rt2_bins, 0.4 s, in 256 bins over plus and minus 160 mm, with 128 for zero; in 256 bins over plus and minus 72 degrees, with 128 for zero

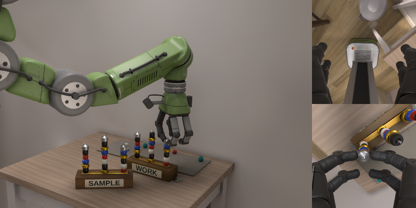R 245 -599 918, 0 0 -100, 97 25 0, 17, tips 19 -16 130, 18 17 130, -18 16 130, -18 -16 131. L 459 -10 987, 0 0 -100, 0 -100 0, 126, tips 18 74 147, 18 -74 147, -18 -74 147, -18 74 147. Base. Camera -658 -377 1253, 96 -18 -23, -18 -98 3

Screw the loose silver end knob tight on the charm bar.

0 126 128 128 128 128 117 255 128 132 125 128 120 123 128 120 123 128 136 123 128 128 128 128 128 128 0 128 128 128 128 128 128 128 128 128 128 128 128 128 128 128
